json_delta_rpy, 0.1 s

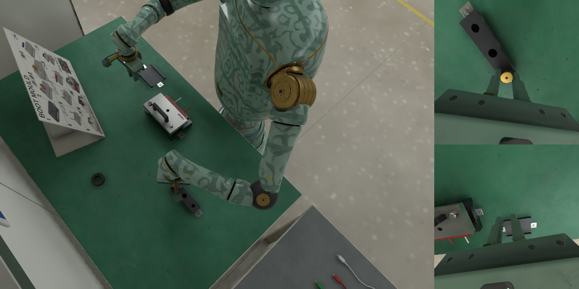R 439 -199 112, -1 0 -100, 43 -90 -1, 18. L 414 268 48, -1 0 -100, 92 -38 -1, 25. Base. Camera 495 605 1162, -23 -36 -90, -93 35 10

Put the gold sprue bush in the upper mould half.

{"right": {"position": {"x": -2.3, "y": -4.9, "z": 5.0}, "rotation": {"roll": -0.1, "pitch": -0.2, "yaw": -0.3}}, "left": {"position": {"x": 0.2, "y": 0.4, "z": 4.5}, "grip": 0.00}}
